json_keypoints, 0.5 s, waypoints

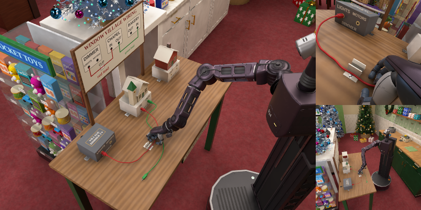R 603 -146 -3, 19 29 -94, 84 -54 0, 13, tips 14 22 90, 14 57 91, 5 37 62, -8 34 56, -18 33 50. Base. Camera 649 688 1189, -5 -68 -73, -100 8 0
{"arm": {"points": [580.6, -180.3, 110.2, 589.0, -137.0, -2.6, 616.7, -154.6, -2.5], "thumb": [14.3, 21.8, 89.9], "index": [14.2, 57.5, 91.2], "middle": [5.5, 36.9, 62.2], "ring": [-8.1, 34.0, 55.7], "little": [-18.1, 32.7, 50.3]}, "base": [0.0, 0.0, 0.000]}

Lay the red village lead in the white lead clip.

{"arm": {"points": [580.5, -180.2, 107.8, 591.9, -139.1, -5.1, 612.8, -152.3, -5.1], "thumb": [14.7, 26.8, 90.5], "index": [15.5, 49.3, 91.7], "middle": [5.5, 36.9, 62.3], "little": [-17.9, 32.7, 50.4]}}
